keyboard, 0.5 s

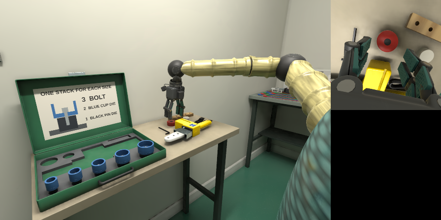R 39 273 863, -6 100 7, 79 1 61, 66. Base. Camera 1142, -1 28 96, 100 2 0

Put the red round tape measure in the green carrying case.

> f33
